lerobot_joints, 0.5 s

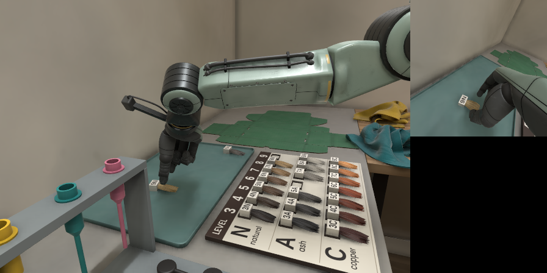R joints -87 21 64 -38 -74 104, 232 593 856, 1 29 -96, 100 -8 -2, 23, tips 19 27 148, 20 85 150, 8 52 89, -13 48 80. Torso joints 788. Base. Camera -369 423 1149, 94 12 -32, 12 -99 -3
{"j1.pos": -87.1, "j2.pos": 21.1, "j3.pos": 64.4, "j4.pos": -38.1, "j5.pos": -74.4, "j6.pos": 104.4, "grip.pos": 20, "thumb_x.pos": 19.2, "thumb_y.pos": 26.9, "thumb_z.pos": 148.2, "index_x.pos": 19.6, "index_y.pos": 85.2, "index_z.pos": 149.6, "middle_x.pos": 8.3, "middle_y.pos": 52.3, "middle_z.pos": 89.0, "ring_x.pos": -13.4, "ring_y.pos": 48.4, "ring_z.pos": 79.6, "t1.pos": 787.6, "forward.pos": 0.0, "left.pos": 0.0, "turn_left.pos": 0.0}

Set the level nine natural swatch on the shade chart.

{"j1.pos": -86.9, "j2.pos": 25.3, "j3.pos": 55.1, "j4.pos": -39.5, "j5.pos": -68.7, "j6.pos": 106.3, "grip.pos": 20, "thumb_x.pos": 19.3, "thumb_y.pos": 26.8, "thumb_z.pos": 148.2, "index_x.pos": 19.3, "index_y.pos": 85.3, "index_z.pos": 149.6, "middle_x.pos": 8.2, "middle_y.pos": 52.4, "middle_z.pos": 89.0, "ring_x.pos": -13.4, "ring_y.pos": 48.4, "ring_z.pos": 79.7, "t1.pos": 787.6, "forward.pos": -0.1, "left.pos": 0.0, "turn_left.pos": 0.0}
